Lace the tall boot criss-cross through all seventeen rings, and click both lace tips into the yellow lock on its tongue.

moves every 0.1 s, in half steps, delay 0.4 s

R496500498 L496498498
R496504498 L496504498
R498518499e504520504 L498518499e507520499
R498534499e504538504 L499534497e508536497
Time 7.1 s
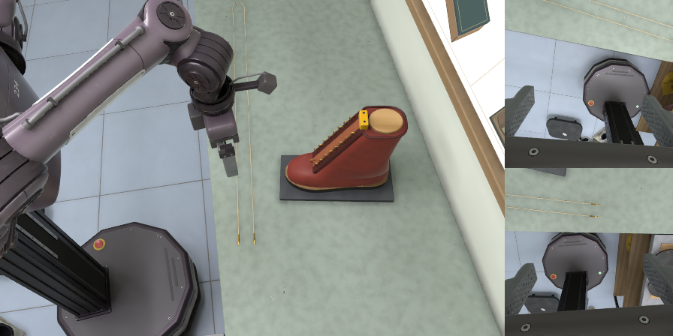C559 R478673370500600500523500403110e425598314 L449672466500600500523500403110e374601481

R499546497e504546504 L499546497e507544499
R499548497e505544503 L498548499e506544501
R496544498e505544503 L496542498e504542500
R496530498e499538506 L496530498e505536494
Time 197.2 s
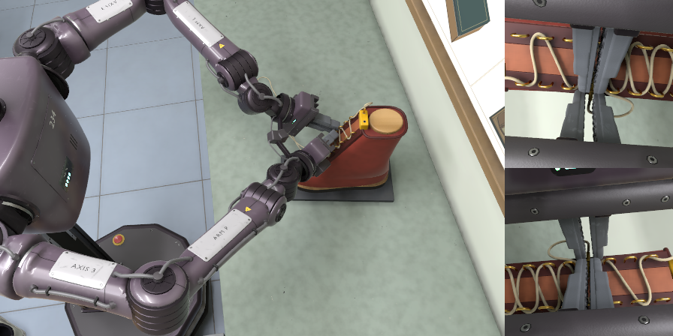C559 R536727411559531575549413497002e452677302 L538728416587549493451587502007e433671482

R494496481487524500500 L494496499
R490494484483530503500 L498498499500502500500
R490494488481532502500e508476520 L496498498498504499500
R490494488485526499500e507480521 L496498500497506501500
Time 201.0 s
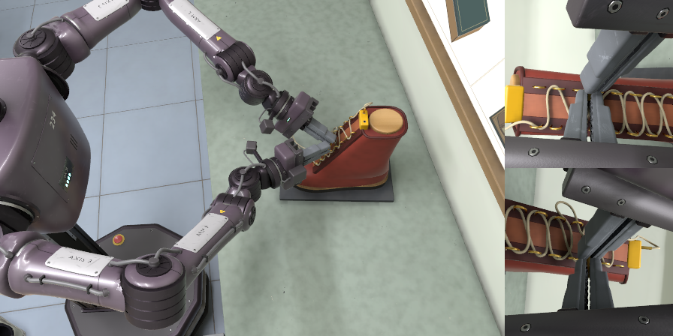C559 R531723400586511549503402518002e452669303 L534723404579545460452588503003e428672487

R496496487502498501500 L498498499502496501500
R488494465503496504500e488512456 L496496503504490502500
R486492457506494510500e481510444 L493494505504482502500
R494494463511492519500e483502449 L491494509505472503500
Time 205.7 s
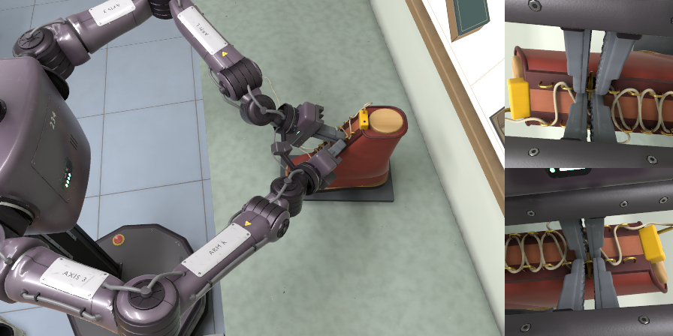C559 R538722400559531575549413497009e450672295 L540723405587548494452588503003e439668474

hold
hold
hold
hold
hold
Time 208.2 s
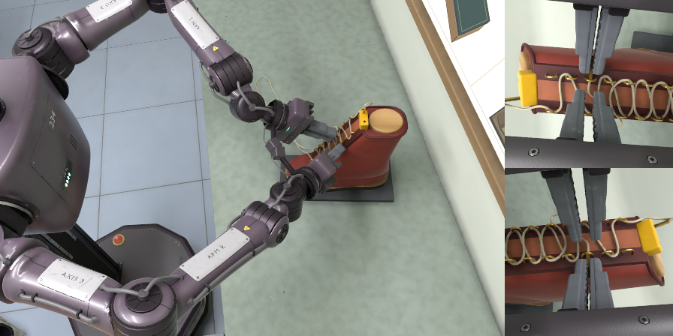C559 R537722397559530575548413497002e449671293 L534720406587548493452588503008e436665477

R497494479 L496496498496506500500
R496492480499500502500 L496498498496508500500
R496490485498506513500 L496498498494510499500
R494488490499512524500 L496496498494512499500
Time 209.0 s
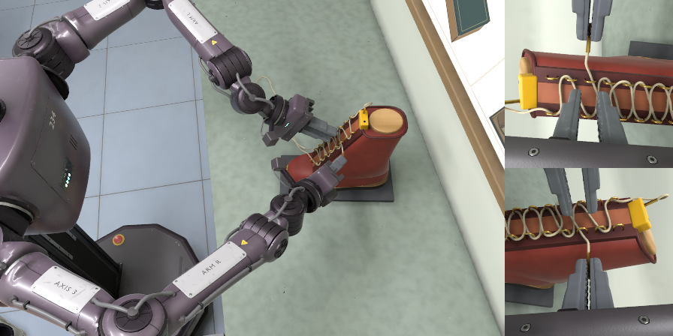C559 R537721389559532574550414497002e446669287 L534720405586549485451587503016e433666481

R493490492499514529500 L502488456496506500500
R493488492500514527500 L502490461498506499500e519494476
R493490492498512526500 L501494467
R494492495498510521500 L500494473
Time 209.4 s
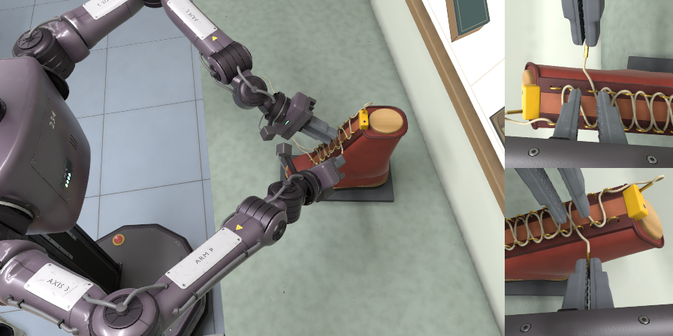C559 R536719388558547566568428491002e446663288 L534718402584547472451587503016e432666483

R496494498498506513500 L499498484
hold
L498498499
R496500498
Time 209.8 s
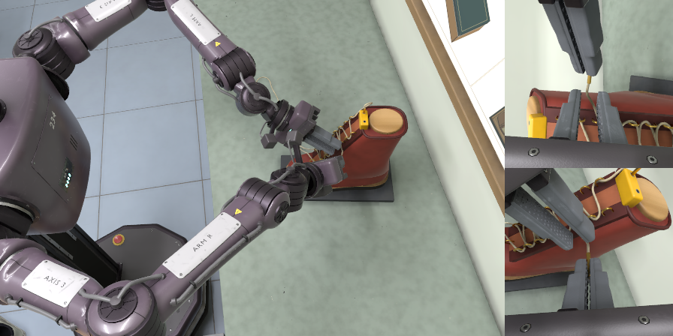C559 R535717386554559560581444483002e446659290 L535716393583547468452588503016e435666478

L498498499499500502496
L503502495
L510504489497502501500
L511506492
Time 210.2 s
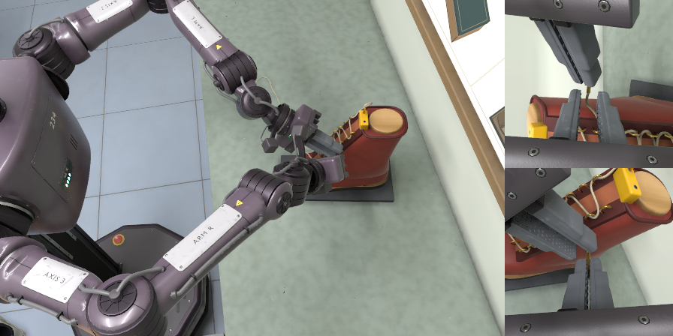C559 R535716386552563558583448482002e447658291 L535716391583547468452588503016e437666477

R498498499 L506504496500500500500
L501502498
hold
hold
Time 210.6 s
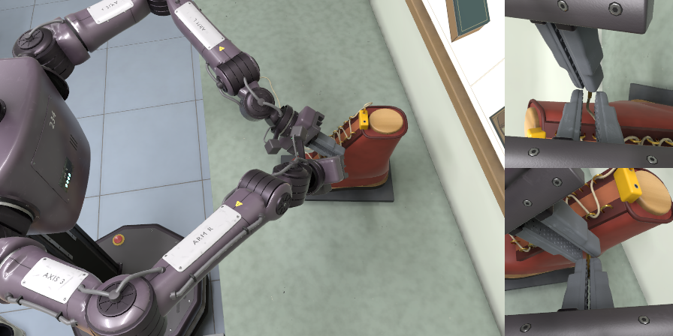C559 R535716385552563558583448482002e447658291 L537717390582547467451587502012e437666476

L498498499500500500488
L498498499
hold
hold
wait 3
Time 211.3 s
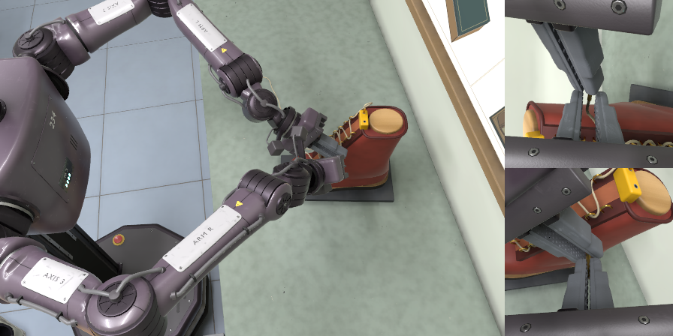C559 R535716385552563558583448482002e447658291 L538718390582547467451587502012e438667474

hold
R498498499500500500510
hold
hold
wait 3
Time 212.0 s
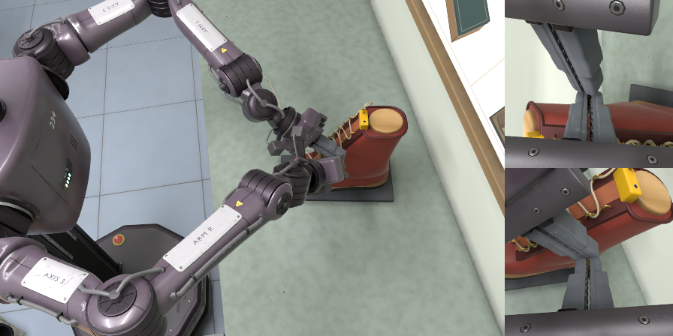C559 R535716386552563558583448482002e447658291 L538718390582547467451587502003e438667475

R496498498
R489496477
R481494453501500498500
R480514450502496492500e480508459 L495490488496496500500
R484544461501492485500 L493480474487492498500
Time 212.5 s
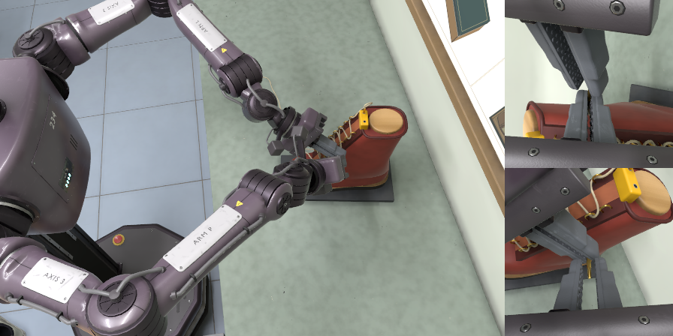C559 R535716385552563558583448482012e447658291 L538718390582547467451587502003e438667475

R488542479501490480500 L496474471484492501500
R494522490501490476500 L499470475482492500500
R495506497502488474500 L502466479482492500500
R492504498502486474500 L501462480482492500500
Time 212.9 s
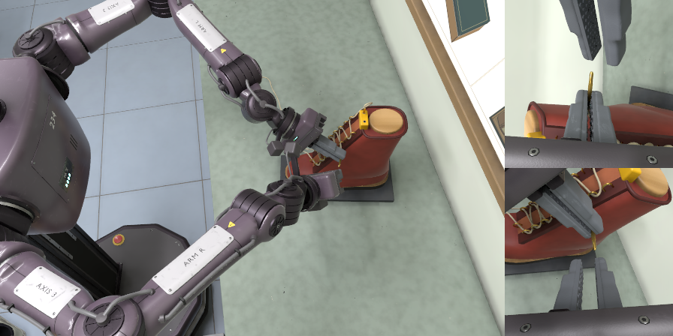C559 R532717378553561559582446482012e443658284 L538717389582547467451587500003e438667474

R493504496502486474500 L502458483482492500500e506494487
R496504496502488474500 L505458487481492502500
R495504497502488474500 L507454490481492502500
R494506499502488474500 L507454495482492500500
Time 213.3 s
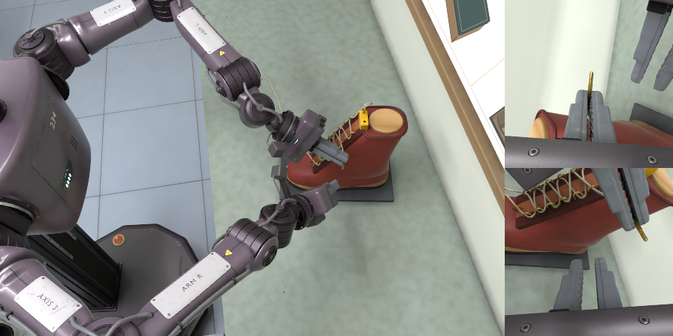C559 R531724375558549565571431489012e440664278 L538710383584542467451586484003e440668472

R496504498502490479500 L509450500483492498500
R496502498501492485500 L511448505482492500500
R496500498500494491500 L510448512482492500500
L509446518482492500500e499490502
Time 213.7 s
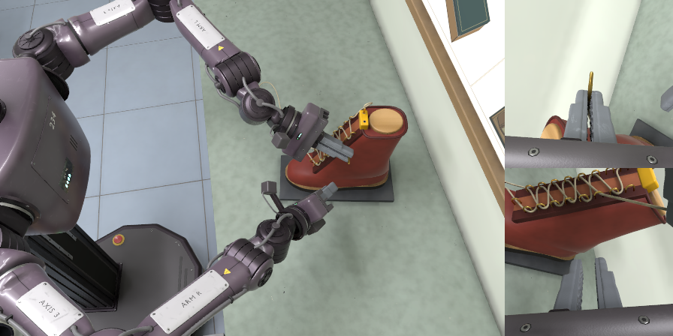C559 R530725374560537571557418495012e439669275 L540701380586538467452582469003e441667470

Re505498507 L511446523482492500500e496486504
L509448527484492501500
L497464537492498498500
R497498501 L484482546504504497500
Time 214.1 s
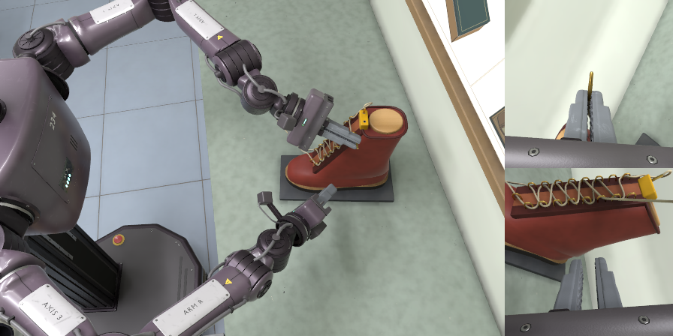C559 R530726373559531575549413497012e438672274 L542690381588534467454576455003e441667471

L474494561512508499500
L467496575516510499500
L468504587521510499500
L472514591527508500500e452494547
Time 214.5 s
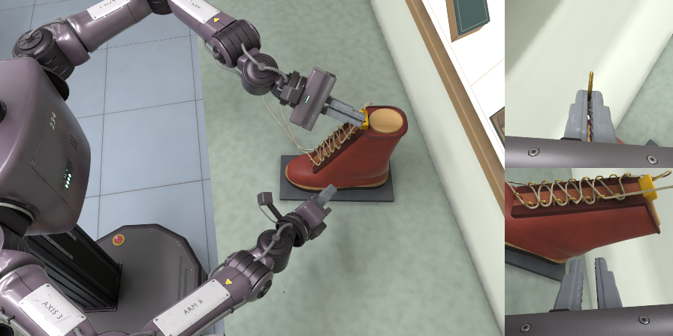C559 R530726373559531575549413498012e438671274 L544681387589531468456572446003e438664474

R499496506 L481528587532504503500e464488531
R499492511 L492536579534498504500
R501488516 L501548574534496504500
R500486522 L504560572534496504500
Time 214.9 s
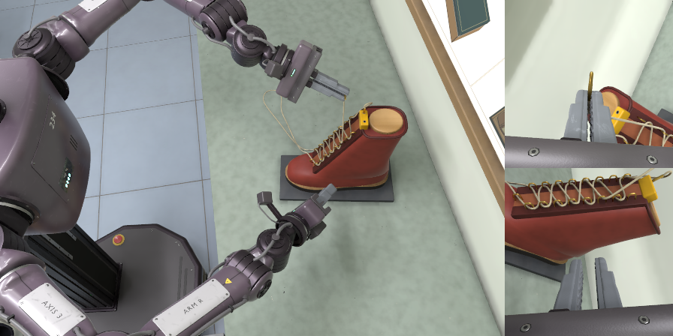C559 R530726374559531575549413498012e438671274 L538681403588534466453578459003e428664486

R500482531 L507574566530494502500
R500480536 L511580559527494500500
R502476541 L514584547525496499500e512514495
R502474546 L518586531521496499500
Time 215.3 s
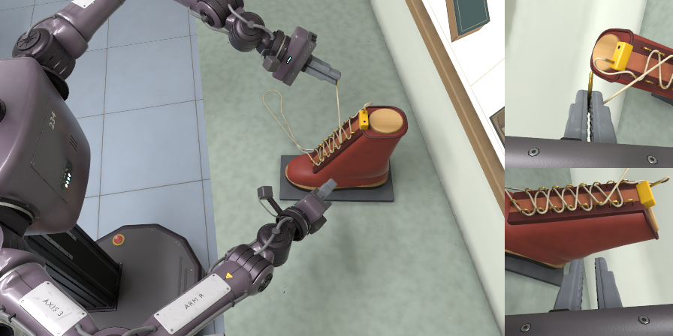C559 R530724377559531575549413497012e439671276 L536691423586545477451585482003e421663492

R504476549e524488541 L535580515514496498500
R509480554 L551572501509498500500
R511484555 L537538480504498500500
R512492548 L505502460
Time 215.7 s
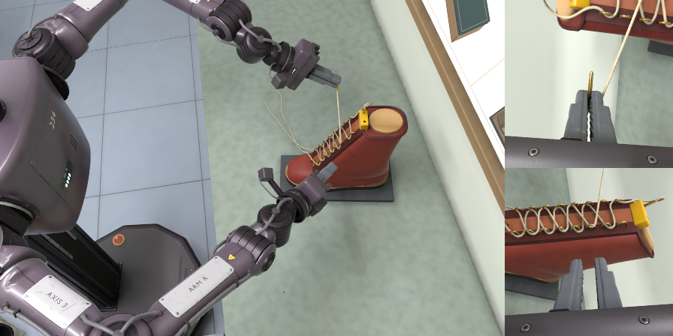C559 R531720386559531575549413498012e442670280 L539709435587549489451587499003e420666493

R508494542 L477478448
R506496537 L463470445
R507496530 L466474456
R506498523 L474484467
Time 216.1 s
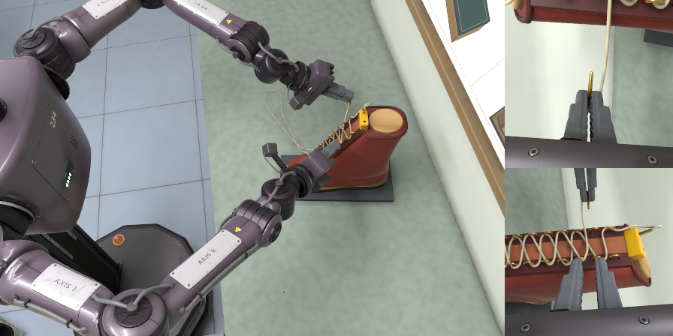C559 R534717398559531575549413498012e447668289 L548722434587549494451587503003e428670487

R504500513 L486492479
R500500504
hold
hold
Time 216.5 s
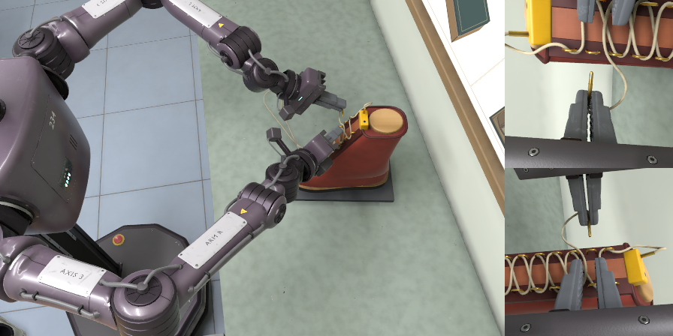C559 R536716406559531575549413498012e450669296 L541717424587549494451587503003e429669486

hold
hold
R499498497
hold
R497498496
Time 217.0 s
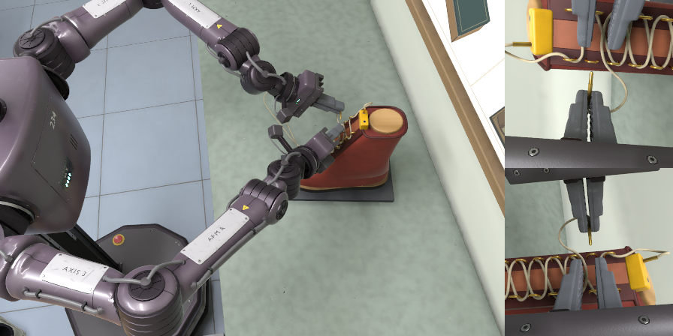C559 R536716407559531575549413498012e450670298 L540717422587549494451587503003e430669485

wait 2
R498498499500500500497 L504502500503494499500
R500498500 L511504501505490498500e523496476
R502498501 L510504498504492500500
R502498501 L509502496
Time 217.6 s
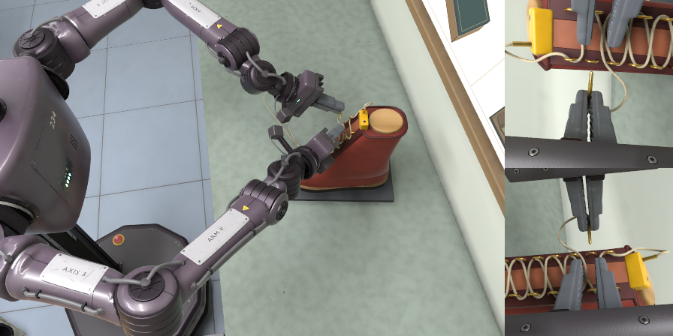C559 R537716407559531575549413498012e450670298 L540717422587549494451587503003e430669485

R502498505 L504502493
R504498506 L498500490
R505500507e505498521 L496498487
R505502507e505502521 L496498482
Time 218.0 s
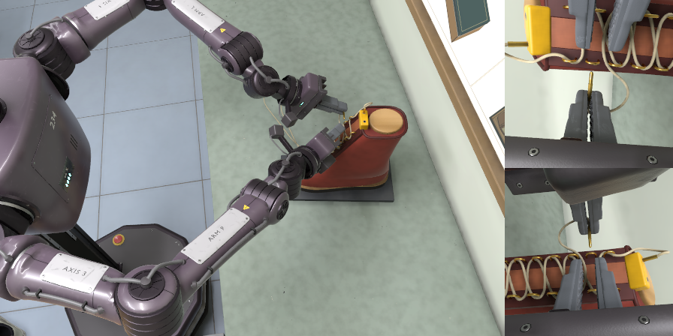C559 R537716407559531575549413498009e451670298 L542718422587549499451587502003e432668482

R506502505 L496498482
R506502505 L497498483
R504500504 L497496483
R503502504 L496498487
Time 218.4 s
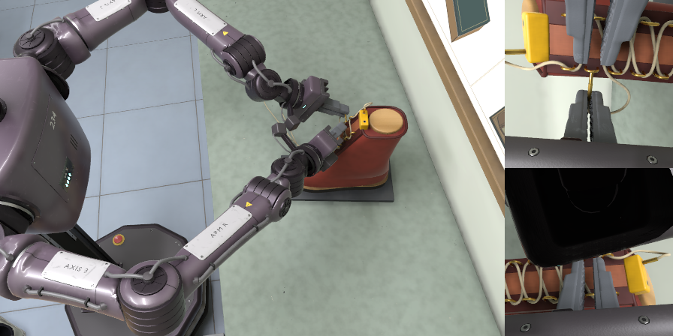C559 R539717409559531575549413498009e451670301 L543718421587549500451587502003e434669481

R501500503 L496498491
R499498502
hold
hold
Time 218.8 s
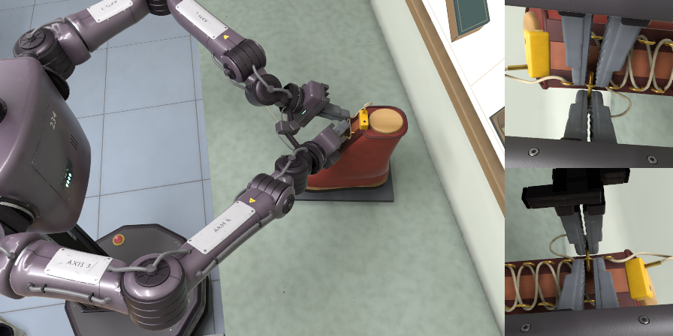C559 R541717410559531575549413498009e452671303 L543718417587549500451587502003e435669479

R498500499500500500495
hold
hold
hold
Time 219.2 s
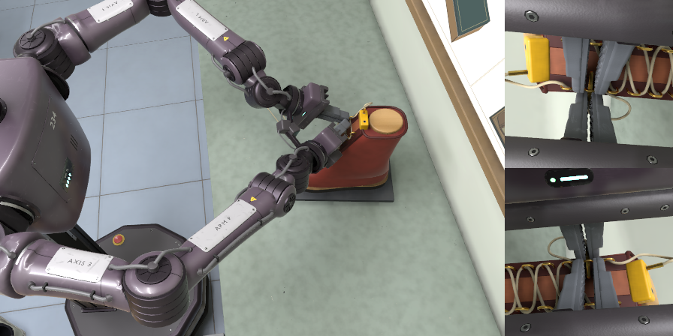C559 R541718411559531575549413498009e452671304 L543718416587549500451587502003e436669478

hold
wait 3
R499498497501502498490 L498498499500500500510
L498498499500500500506
R499498497500500500500
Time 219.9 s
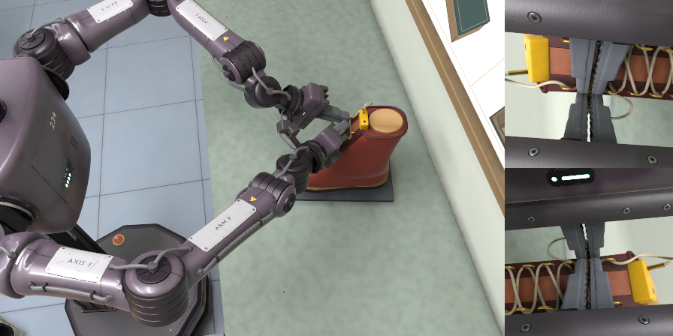C559 R541718411559531575549413498003e452671304 L543718416587549500451587502003e436669478

hold
hold
hold
L492496498
L483490498
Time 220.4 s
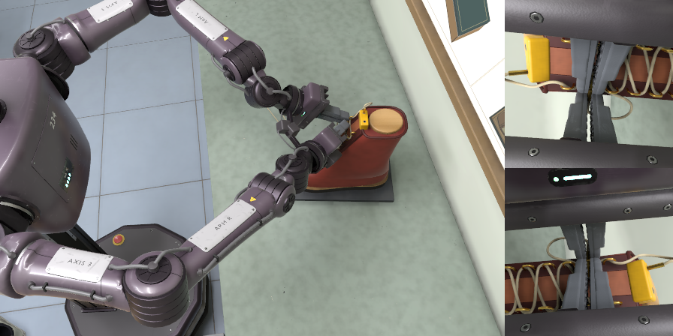C559 R541718411559531575549413497003e452671304 L543718416587549499451587502008e436669478

R498498495 L476484499
R497498487 L471484499
R495498484496508500500 L479486498501500498509
R493496483488520501500 L488492496
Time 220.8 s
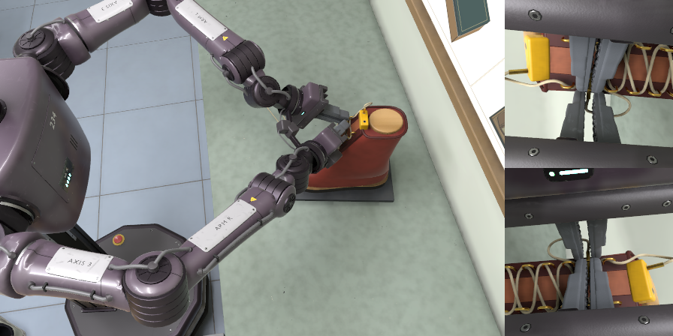C559 R541718411559531575549413497002e452671304 L542718416587549500451587502007e435669478

R490494484484528501500 L495498497500502500500
R489492486484532501500 L496498500497504501500
R490492488486528502500e504478522 L497498501496506500500
R489492490488522501500e504482522 L497496501496508500500
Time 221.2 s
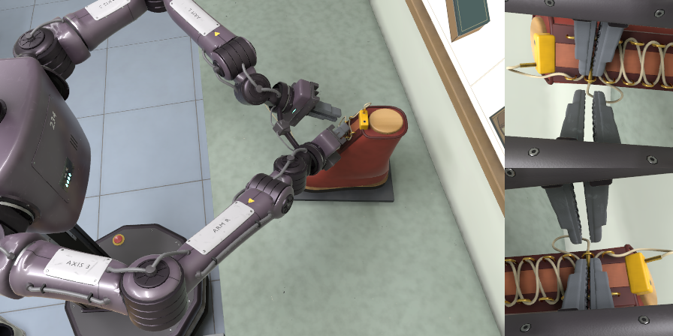C559 R541718409561532573549413497002e452671303 L537715416587548500452587502007e433668481

R490494488491514500500e502486514 L496498498496510500500
R492496485e500498500 L497498496493512501500
R494494481e498500490 L496496496493514501500
R493492479 L494494495493514501500
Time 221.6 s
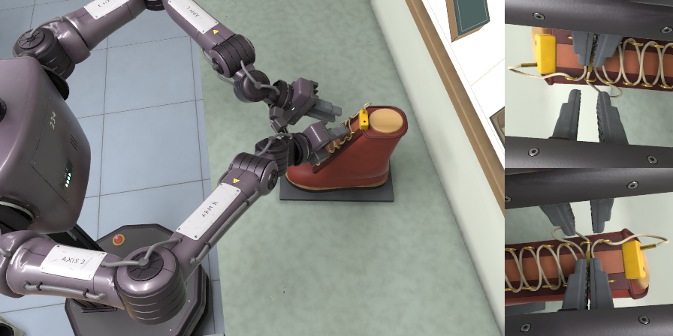C559 R539717406574540554549413497002e452665304 L537715416587548496452587502016e432668482

R490490484497500492500 L494494490491516500500
R489492490490498479500 L495492488489520499500
R489492495485498472500 L495490484488520501500
R490490497485498468500 L496490482488520501500
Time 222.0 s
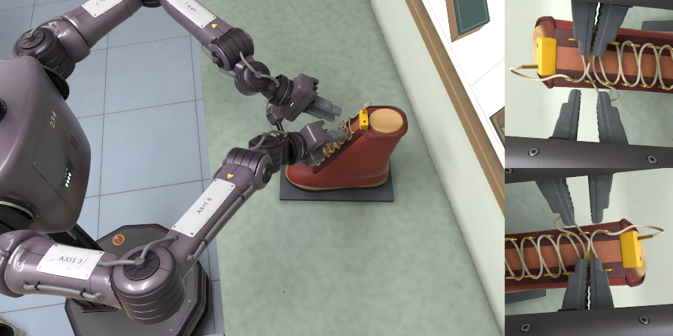C559 R538716403578542547549413497002e451663303 L537715416586549486451587503016e429669486

R490490497485496468500 L496490478489520499500
R491492496485496468500e502484519 L496490478491518500500
R492492494485498468500 L496492476493514501500
R489490495486498470500 L495494470494510499500e512498490
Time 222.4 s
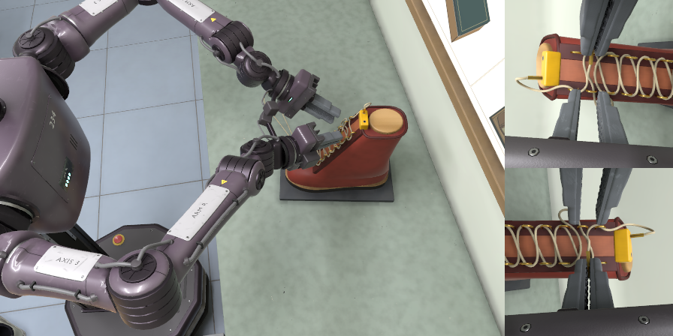C559 R536714401583533545534406505002e451661301 L536713413582547469451587502016e425670489

R491494496490500479500e504506511 L496496473496506500500
L496496485
hold
hold
